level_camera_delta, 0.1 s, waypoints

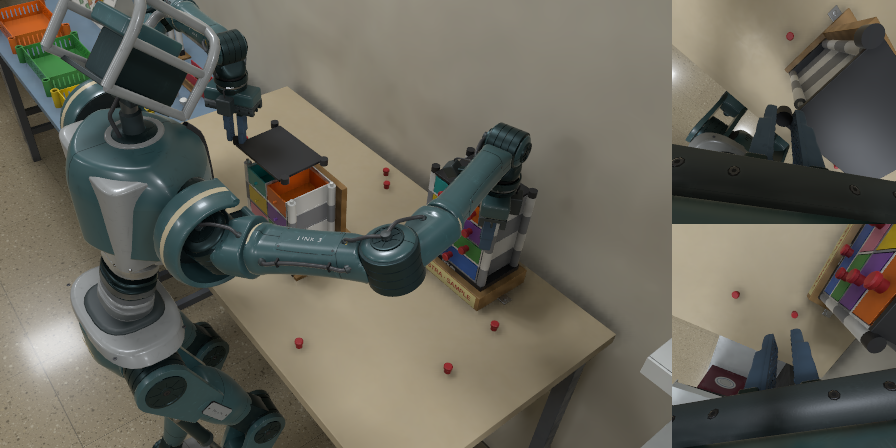R 291 831 910, -1 100 0, 23 0 97, 16. L -201 819 1219, 0 100 1, 94 1 -34, 17. Base. Camera 1088, 1 66 75, 100 -2 0

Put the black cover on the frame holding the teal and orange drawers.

R499500501500501500501 L517514487499506499483 B501499500
